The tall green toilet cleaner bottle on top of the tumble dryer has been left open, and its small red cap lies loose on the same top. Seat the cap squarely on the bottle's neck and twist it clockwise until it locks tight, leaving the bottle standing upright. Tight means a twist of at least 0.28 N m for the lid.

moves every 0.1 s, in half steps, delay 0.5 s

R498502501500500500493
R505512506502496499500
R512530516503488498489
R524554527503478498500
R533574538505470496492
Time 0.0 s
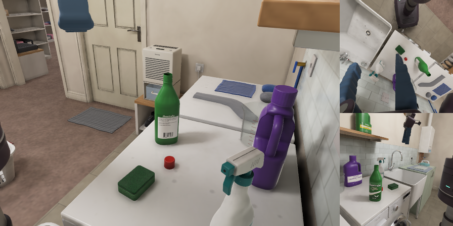C528 R457512354499600500463500593116e405408360

R540584545507466492500
R543586548508464491492
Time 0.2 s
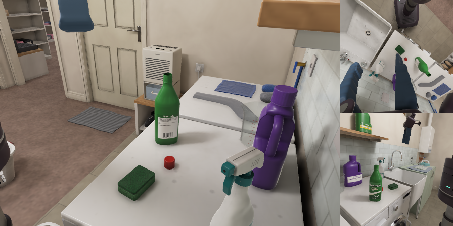C528 R457513354500600500462499593109e406409360

R543584548508464491500
R542586546507466492492
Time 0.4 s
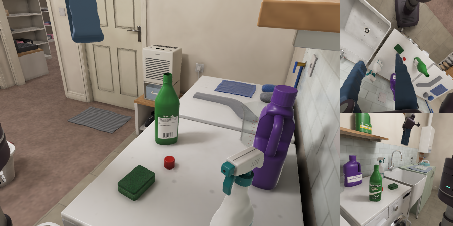C528 R460519357500600502455499589102e409412360

R544586546508466491500
R543586545508464491493
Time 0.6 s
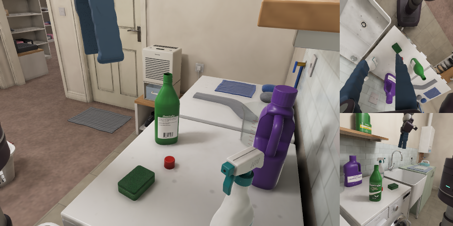C528 R465528361501600504444497583094e415417360

R540586545508464491500
R542588546507464489492
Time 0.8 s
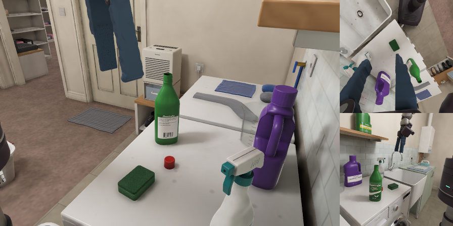C528 R469537366502600507433496574086e421424360

R542588546507466489500
R539590546507466489500
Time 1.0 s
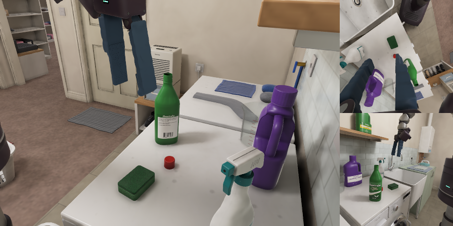C528 R475547371502599510424495565077e427431360

R533590545505466491500
R531590542505466491500
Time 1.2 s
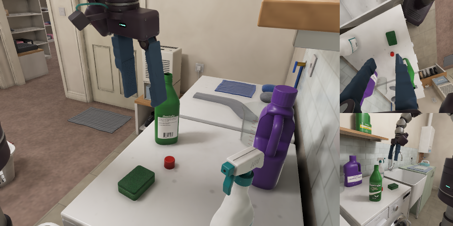C528 R479556376502599514416494553070e433439361

R527590540507468492500
R522586534504474492500
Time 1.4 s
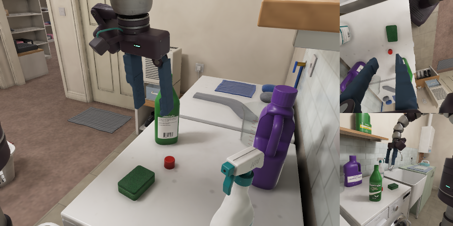C528 R484566381503598517409495542062e439448363

R514576527502484493500
R509560521
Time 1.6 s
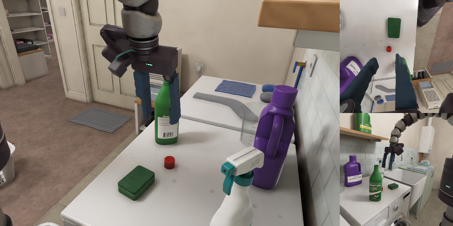C528 R488575385502598520404496529062e444457366

R501544514
R500528510
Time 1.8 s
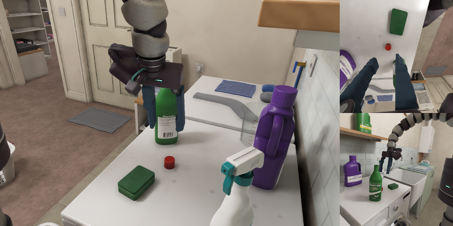C528 R491585390501597523401497517062e448467371

R498516504
R498506501
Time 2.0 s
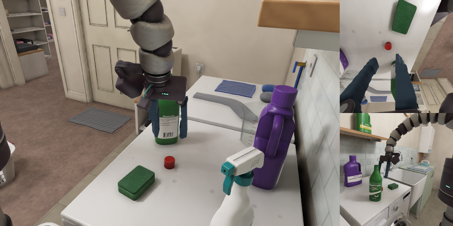C528 R493593393501597525400499510062e451475375

hold
hold
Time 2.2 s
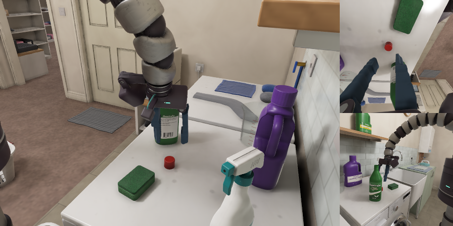C528 R493598395501597525400499509062e453479377

hold
hold
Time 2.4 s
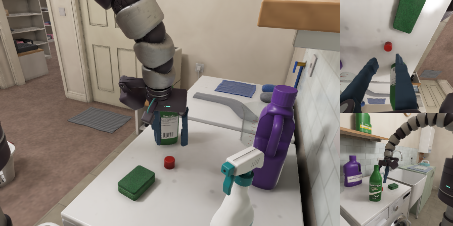C528 R493600395502597525400500509062e453480378

R497502500
hold
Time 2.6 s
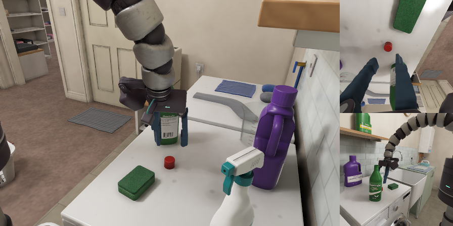C528 R494600395502597525400500510062e453480378

R496502501
hold
R497500500
hold
R497504500
R499512498
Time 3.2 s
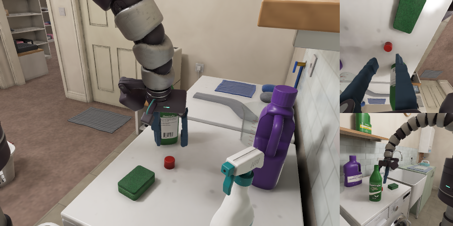C528 R493601395502597525400500510062e453480378

R502522496
R506534495
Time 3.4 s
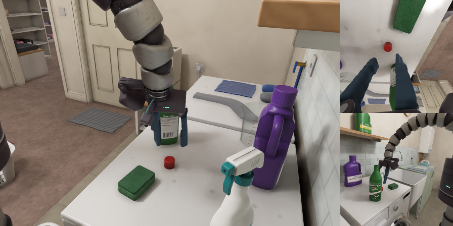C528 R493600395502597525400500510062e453480378

R508544494
R506548495
R503548495
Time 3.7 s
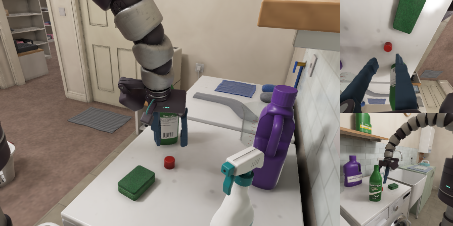C528 R493601395502597525400500510062e453481378

R503540498
R502534499
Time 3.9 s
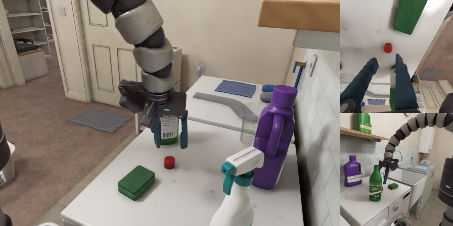C528 R494604395502597525400500509062e454485379

R500524500
R503512500
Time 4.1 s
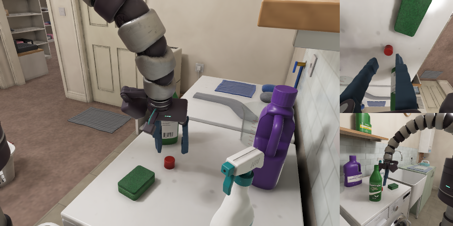C528 R495609394502597525400499509062e456490380

hold
hold
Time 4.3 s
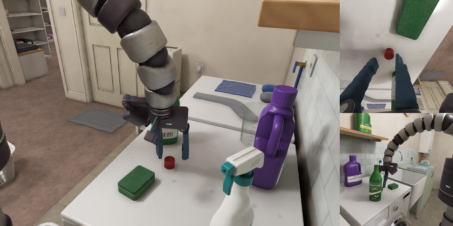C528 R495614394502597525400500509062e457494381

R500500500500500500460
R498500501500500500460
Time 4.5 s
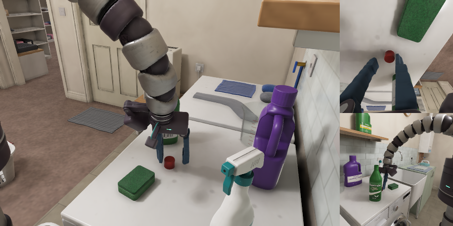C528 R495618394502597525400499509062e457496381

R498500501499500498460
R498500501499500498460
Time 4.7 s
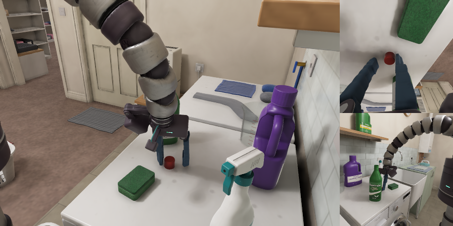C528 R496618394502597525400500509062e457497381

R500500500500500500465
hold
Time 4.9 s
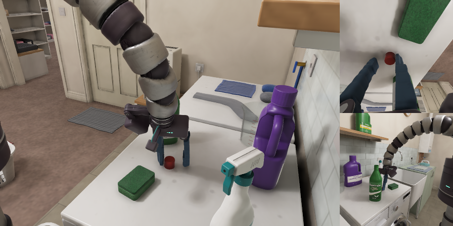C528 R496618394502597525400500509062e457497381

R497502500
hold
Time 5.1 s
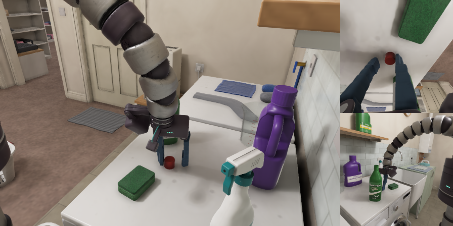C528 R496618394502597525400500509042e457497382

hold
R497498500
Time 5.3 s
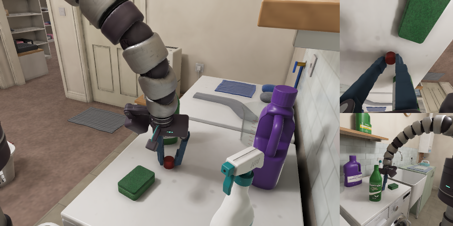C528 R496618394503597524400500509034e457497382

R498478501503496500500
R497454502504490502500
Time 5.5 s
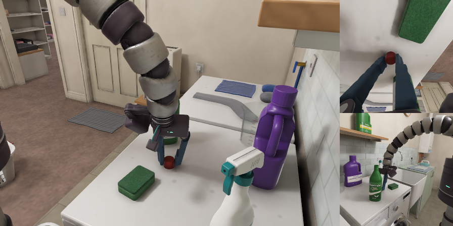C528 R496618394502597525400500509034e457497382

R498426507507486502500
R496406511510482503500
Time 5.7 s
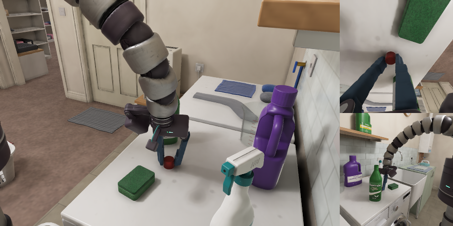C528 R496618394502597525400500509034e457497382

R494396515511480504500
R494396518509478505500
